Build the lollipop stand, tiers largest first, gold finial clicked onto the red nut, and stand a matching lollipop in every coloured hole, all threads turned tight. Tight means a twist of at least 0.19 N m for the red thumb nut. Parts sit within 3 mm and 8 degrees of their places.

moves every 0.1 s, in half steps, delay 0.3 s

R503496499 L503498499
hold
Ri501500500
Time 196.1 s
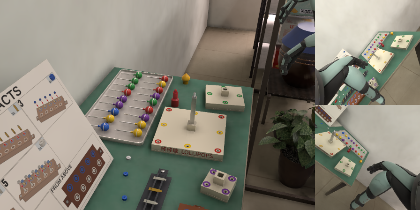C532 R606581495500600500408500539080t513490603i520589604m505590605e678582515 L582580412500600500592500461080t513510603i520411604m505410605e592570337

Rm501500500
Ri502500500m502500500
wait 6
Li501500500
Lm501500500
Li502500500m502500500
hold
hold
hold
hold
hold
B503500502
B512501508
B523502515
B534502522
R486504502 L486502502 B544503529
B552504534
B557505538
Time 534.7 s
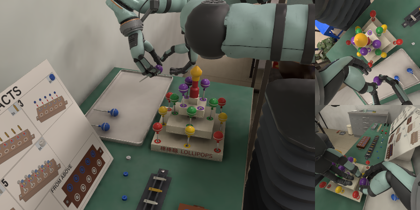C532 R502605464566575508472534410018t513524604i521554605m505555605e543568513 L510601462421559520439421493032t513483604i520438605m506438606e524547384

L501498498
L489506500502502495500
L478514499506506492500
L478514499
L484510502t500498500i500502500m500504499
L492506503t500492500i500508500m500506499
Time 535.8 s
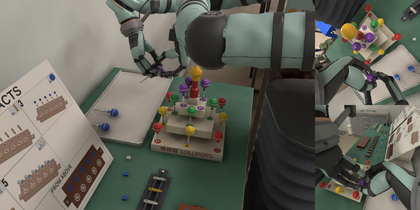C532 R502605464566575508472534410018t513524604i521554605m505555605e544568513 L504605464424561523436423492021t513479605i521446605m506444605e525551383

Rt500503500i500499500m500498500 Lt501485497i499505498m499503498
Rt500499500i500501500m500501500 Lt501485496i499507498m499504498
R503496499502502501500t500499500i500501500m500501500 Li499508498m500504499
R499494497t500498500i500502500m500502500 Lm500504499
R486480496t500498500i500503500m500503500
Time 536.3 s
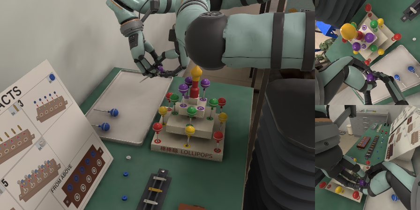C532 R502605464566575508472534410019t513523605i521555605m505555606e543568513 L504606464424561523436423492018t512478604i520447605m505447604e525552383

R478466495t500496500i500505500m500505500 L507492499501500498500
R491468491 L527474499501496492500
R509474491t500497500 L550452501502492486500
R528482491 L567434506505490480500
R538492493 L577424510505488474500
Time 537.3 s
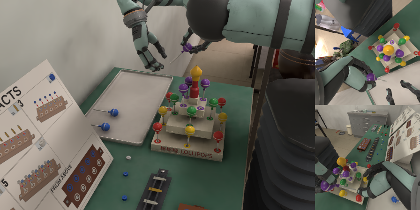C532 R504598462566575508471535411031t513517605i520561605m505562606e543565516 L525587466438576518422441481018t512477604i520447605m505446605e524540385

L567452464505488469500
L528494442505488469500
L486538424505486469500
L461560421505486469500
L454568427504486471500
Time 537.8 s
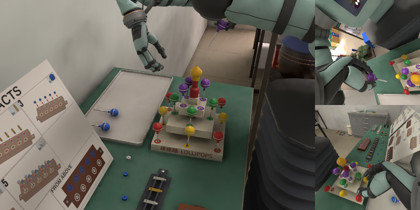C532 R504598462566575508471535411032t513517605i520562605m505562606e543565515 L544572462459590516412466468018t512477604i520447605m505446605e524530382

R503496499 L458570433504486471500
L464570440503486473500
L475564458503490479500
L486552476501494487500
L493528490
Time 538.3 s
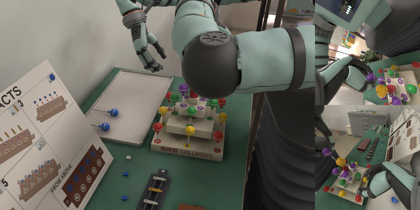C532 R504598462566575508471535411032t513517605i520562605m505562606e543565516 L533592440486598517412496454018t512477604i520447605m505446605e523554353

L499506497500498500500
Lt503487497i498509497m500505498
hold
hold
hold
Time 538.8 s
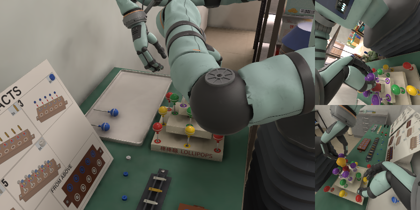C532 R504598462566575508471535411032t513517605i520562605m505562606e543565515 L531599437492598517413501451018t512477604i520447605m505446605e525560350

L503498499
hold
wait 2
L502500501503500497500
L501504503505500494500
L502508501
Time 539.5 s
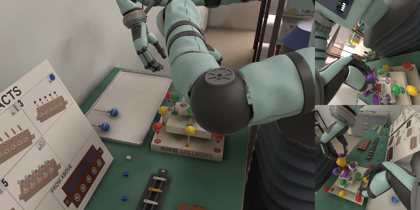C532 R504598462566575508471535411032t513517605i520562605m505562606e543565515 L531599437492598517413501451018t513477604i520447605m505447604e525560350

L503508499
L503506499
L503504499
L503504499
L503504499t501487496
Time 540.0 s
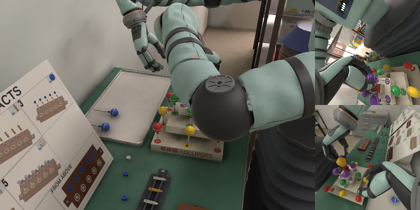C532 R504598462566575508471535411032t513517605i520562605m505562606e543565515 L531602438495598519413505451018t513477604i520447605m505447604e526563350

L503506499
L501506498
L501502498
hold
hold
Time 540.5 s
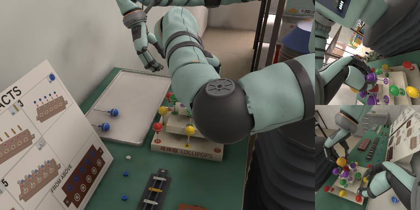C532 R504598462566575508471535411032t513517605i520562605m505562606e543565515 L531604438495598519413505451018t512477604i520447605m505447604e526564350

hold
hold
hold
hold
hold
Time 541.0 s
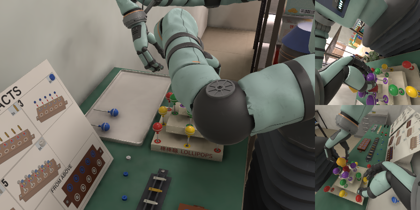C532 R504598462566575508471535411032t513517605i520562605m505562606e543565515 L531604438494598519413505451018t512477604i520447605m505447604e526565350

hold
hold
L503510499
L503518499t501490498i499506498m500503499
L503512499500502500500t500497500i500502500m500501500
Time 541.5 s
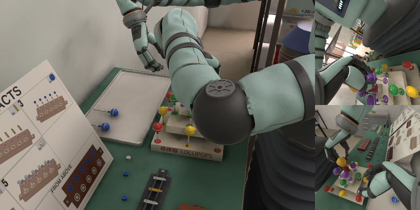C532 R504598462566575508471535411032t513517605i520562605m505562606e543565515 L531604438494598519413505451018t512477604i520447605m505447604e526565350

Lt500501500i500499500m500499500
Lt500501500i500499500
L503494499t500501500i500498500m500498500
L509474491t500502500i500498500m500497500
L517456477t500505500i500493500m500494500
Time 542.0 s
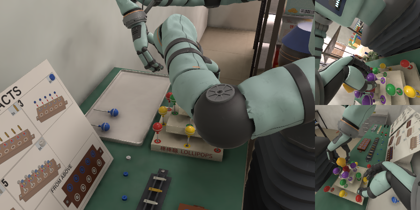C532 R504598462566575508471535411032t513517605i520562605m505562606e543565515 L531607438495598519413505451021t512479605i520446606m505446605e527567350

L533468456t501503500i500494500
L549488441
L551500440m500498501
L542506451
L526506472
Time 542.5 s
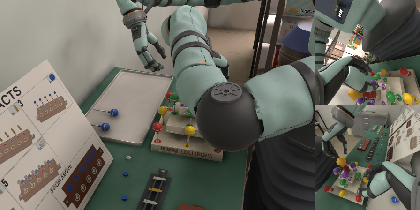C532 R504598462566575508471535411032t513517605i520562605m505562606e543565515 L537601429494598519413504451031t513483605i520439606m505440605e528563340

hold
hold
L502498501500502500500
hold
L503496499
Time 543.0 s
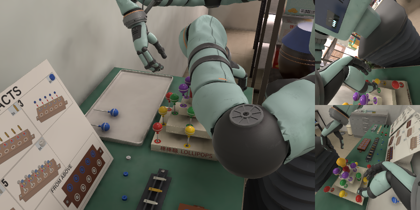C532 R504598461566575508471535411032t513517605i520562605m505562606e543565515 L543602422495598519413505451032t513483605i520438606m505438606e531564334

hold
hold
hold
hold
hold
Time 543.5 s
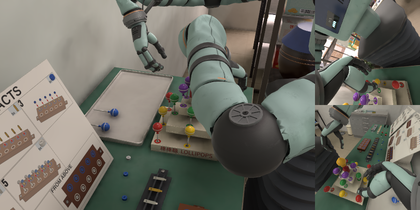C532 R504598461566575508471535411032t513517605i520562605m505562606e543565515 L543602423495598520412505452032t513483605i520438606m505438606e531564334

hold
hold
hold
hold
hold
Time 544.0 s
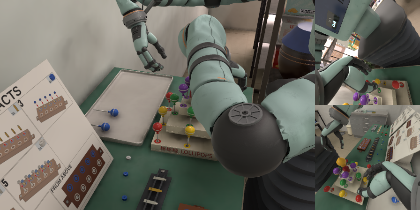C532 R504598462566575508471535411032t513517605i520562605m505562606e543565515 L543602423495598520412505452032t513483605i520438606m505438606e531564334

done
